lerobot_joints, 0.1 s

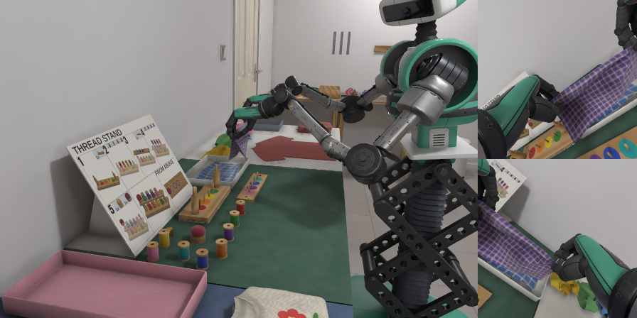R joints 43 33 -37 106 18 -63 37, 617 -120 196, 37 10 -92, 92 13 38, 0, tips 16 41 123, 21 56 125, 4 56 125, -12 52 122, -28 54 109. L joints 38 20 -32 104 8 -66 32, 618 80 187, 38 -10 -92, -91 12 -39, 0, tips 16 -43 122, 21 -56 125, 4 -56 124, -12 -52 122, -28 -55 109. Torso joints 254. Base. Camera 331 1307 496, 21 -93 -30, -97 -22 1
{"right_j1.pos": 43.4, "right_j2.pos": 33.0, "right_j3.pos": -37.0, "right_j4.pos": 106.4, "right_j5.pos": 18.3, "right_j6.pos": -62.9, "right_j7.pos": 37.3, "right_grip.pos": 0, "right_thumb_x.pos": 15.8, "right_thumb_y.pos": 41.4, "right_thumb_z.pos": 122.6, "right_index_x.pos": 20.6, "right_index_y.pos": 56.3, "right_index_z.pos": 124.8, "right_middle_x.pos": 3.9, "right_middle_y.pos": 55.6, "right_middle_z.pos": 124.8, "right_ring_x.pos": -12.4, "right_ring_y.pos": 52.0, "right_ring_z.pos": 122.0, "right_little_x.pos": -27.6, "right_little_y.pos": 53.7, "right_little_z.pos": 109.5, "left_j1.pos": 38.3, "left_j2.pos": 20.1, "left_j3.pos": -32.1, "left_j4.pos": 104.5, "left_j5.pos": 8.0, "left_j6.pos": -65.7, "left_j7.pos": 32.2, "left_grip.pos": 0, "left_thumb_x.pos": 15.9, "left_thumb_y.pos": -42.8, "left_thumb_z.pos": 121.7, "left_index_x.pos": 21.0, "left_index_y.pos": -55.9, "left_index_z.pos": 124.7, "left_middle_x.pos": 4.0, "left_middle_y.pos": -55.6, "left_middle_z.pos": 123.9, "left_ring_x.pos": -12.4, "left_ring_y.pos": -52.5, "left_ring_z.pos": 121.6, "left_little_x.pos": -28.0, "left_little_y.pos": -54.6, "left_little_z.pos": 109.3, "t1.pos": 253.9, "forward.pos": 0.0, "left.pos": 0.0, "turn_left.pos": 0.0}

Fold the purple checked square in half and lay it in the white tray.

{"right_j1.pos": 44.0, "right_j2.pos": 32.4, "right_j3.pos": -37.0, "right_j4.pos": 104.3, "right_j5.pos": 18.0, "right_j6.pos": -60.9, "right_j7.pos": 36.6, "right_grip.pos": 0, "right_thumb_x.pos": 16.9, "right_thumb_y.pos": 53.2, "right_thumb_z.pos": 117.7, "right_index_x.pos": 20.2, "right_index_y.pos": 48.2, "right_index_z.pos": 121.8, "right_middle_x.pos": 4.1, "right_middle_y.pos": 52.7, "right_middle_z.pos": 123.6, "right_ring_x.pos": -12.4, "right_ring_y.pos": 52.0, "right_ring_z.pos": 122.0, "right_little_x.pos": -27.5, "right_little_y.pos": 53.6, "right_little_z.pos": 109.5, "left_j1.pos": 39.1, "left_j2.pos": 18.9, "left_j3.pos": -32.4, "left_j4.pos": 102.3, "left_j5.pos": 6.4, "left_j6.pos": -63.8, "left_j7.pos": 32.7, "left_grip.pos": 1, "left_thumb_x.pos": 17.0, "left_thumb_y.pos": -51.3, "left_thumb_z.pos": 118.7, "left_index_x.pos": 20.6, "left_index_y.pos": -48.5, "left_index_z.pos": 122.1, "left_middle_x.pos": 4.1, "left_middle_y.pos": -54.2, "left_middle_z.pos": 123.2, "left_ring_x.pos": -12.4, "left_ring_y.pos": -53.1, "left_ring_z.pos": 121.6, "left_little_x.pos": -27.9, "left_little_y.pos": -54.5, "left_little_z.pos": 109.4, "t1.pos": 253.9, "forward.pos": 0.0, "left.pos": -0.3, "turn_left.pos": 0.0}
